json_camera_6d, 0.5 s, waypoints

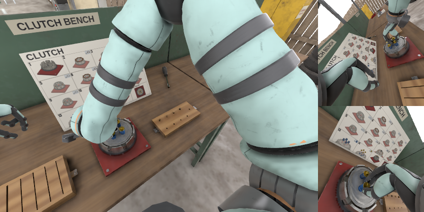R -171 92 492, -4 70 71, -12 -71 69, 19, tips 12 24 104, 20 56 105, 5 56 105. L -379 68 369, -4 70 72, -39 65 -65, 5, tips 13 -27 105, 13 -52 106, 6 -37 62. Base. Head -29 41. Camera 550, 5 -70 -71
{"right": {"position": [-0.171, 0.092, 0.492], "rotation": [-0.992, 0.051, -0.113, -0.115, -0.710, 0.695], "gripper": 0.019, "thumb": [0.012, 0.024, 0.104], "index": [0.020, 0.056, 0.105], "middle": [0.005, 0.056, 0.105]}, "left": {"position": [-0.379, 0.068, 0.369], "rotation": [0.918, 0.309, -0.247, -0.393, 0.646, -0.654], "gripper": 0.005, "thumb": [0.013, -0.027, 0.105], "index": [0.013, -0.052, 0.106], "middle": [0.006, -0.037, 0.062]}, "base": [0.000, 0.000, 0.000], "head": [-0.509, 0.708]}

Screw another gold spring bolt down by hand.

{"right": {"position": [-0.170, 0.092, 0.493], "rotation": [-0.374, 0.647, -0.665, -0.926, -0.300, 0.229], "gripper": 0.017, "thumb": [0.013, 0.025, 0.104], "index": [0.020, 0.054, 0.105], "middle": [0.005, 0.055, 0.105]}, "left": {"position": [-0.378, 0.068, 0.369], "rotation": [0.918, 0.310, -0.246, -0.393, 0.645, -0.655], "gripper": 0.005, "thumb": [0.013, -0.028, 0.105], "index": [0.013, -0.052, 0.106], "middle": [0.005, -0.037, 0.062]}, "base": [0.000, 0.000, 0.000], "head": [-0.509, 0.708]}
